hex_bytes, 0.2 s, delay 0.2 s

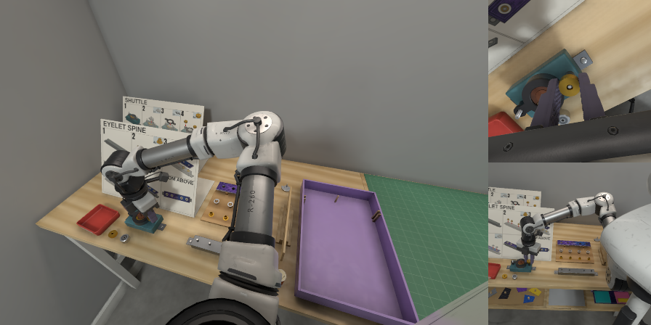R -311 531 342, 0 100 1, 80 1 -60, 23. Base. Camera 591, 0 65 76, 100 0 0

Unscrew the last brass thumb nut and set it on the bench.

7F58007FF8008012B2FFF800800800
